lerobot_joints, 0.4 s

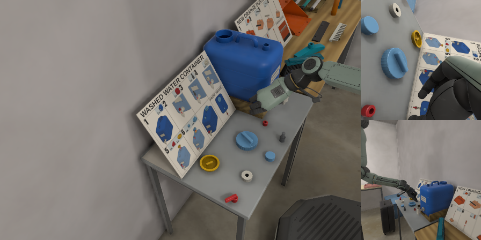R joints 6 -10 85 49 -52 -126, 498 78 102, 58 -6 -81, 11 99 0, 21, tips 19 28 149, 20 84 150, 8 52 90, -13 48 80. Torso joints 834. Camera -21 787 935, 59 -38 -71, -62 -77 -10
{"j1.pos": 6.2, "j2.pos": -9.6, "j3.pos": 85.2, "j4.pos": 49.4, "j5.pos": -52.3, "j6.pos": -125.8, "grip.pos": 18, "thumb_x.pos": 19.1, "thumb_y.pos": 28.5, "thumb_z.pos": 148.5, "index_x.pos": 19.7, "index_y.pos": 84.3, "index_z.pos": 149.8, "middle_x.pos": 8.0, "middle_y.pos": 52.5, "middle_z.pos": 89.9, "ring_x.pos": -13.4, "ring_y.pos": 48.0, "ring_z.pos": 79.6, "t1.pos": 833.8}

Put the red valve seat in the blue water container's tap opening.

{"j1.pos": 16.6, "j2.pos": -5.9, "j3.pos": 74.8, "j4.pos": 53.6, "j5.pos": -65.1, "j6.pos": -146.3, "grip.pos": 18, "thumb_x.pos": 19.2, "thumb_y.pos": 28.2, "thumb_z.pos": 148.6, "index_x.pos": 19.6, "index_y.pos": 84.3, "index_z.pos": 149.7, "middle_x.pos": 7.9, "middle_y.pos": 52.4, "middle_z.pos": 89.9, "ring_x.pos": -13.4, "ring_y.pos": 48.0, "ring_z.pos": 79.8, "t1.pos": 833.8}
